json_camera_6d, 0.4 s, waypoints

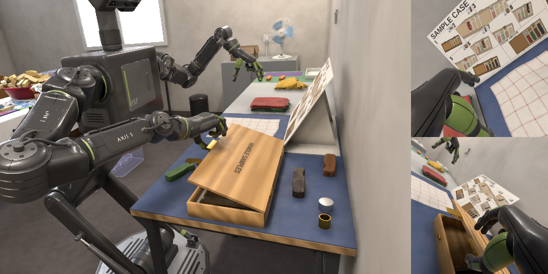R 29 9 848, 49 59 64, 59 -76 26, 46, tips 16 16 124, 24 77 126, 6 77 125, -10 40 66, -21 39 60. L 187 -260 1260, 9 92 37, -93 -6 35, 96, tips 15 12 123, 23 -106 124, 6 -106 125, -10 -40 67, -21 -39 60. Base. Camera 446, -9 -92 -37
{"right": {"position": [0.029, 0.009, 0.848], "rotation": [-0.641, -0.250, 0.726, 0.591, -0.764, 0.259], "gripper": 0.046, "thumb": [0.016, 0.016, 0.124], "index": [0.024, 0.077, 0.126], "middle": [0.006, 0.077, 0.125], "ring": [-0.010, 0.040, 0.066], "little": [-0.021, 0.039, 0.060]}, "left": {"position": [0.187, -0.260, 1.260], "rotation": [-0.348, 0.378, -0.858, -0.934, -0.057, 0.354], "gripper": 0.096, "thumb": [0.015, 0.012, 0.123], "index": [0.023, -0.106, 0.124], "middle": [0.006, -0.106, 0.125], "ring": [-0.010, -0.040, 0.067], "little": [-0.021, -0.039, 0.060]}, "base": [0.000, 0.000, 0.000]}

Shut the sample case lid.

{"right": {"position": [0.024, 0.048, 0.868], "rotation": [-0.640, -0.251, 0.726, 0.570, -0.789, 0.230], "gripper": 0.044, "thumb": [0.013, 0.018, 0.124], "index": [0.024, 0.077, 0.126], "middle": [0.006, 0.077, 0.125], "ring": [-0.010, 0.040, 0.066], "little": [-0.021, 0.039, 0.059]}, "left": {"position": [0.187, -0.260, 1.260], "rotation": [-0.348, 0.378, -0.858, -0.934, -0.057, 0.353], "gripper": 0.096, "thumb": [0.015, 0.012, 0.123], "index": [0.023, -0.106, 0.124], "middle": [0.006, -0.106, 0.125], "ring": [-0.010, -0.040, 0.066], "little": [-0.021, -0.039, 0.060]}, "base": [0.000, 0.000, 0.000]}
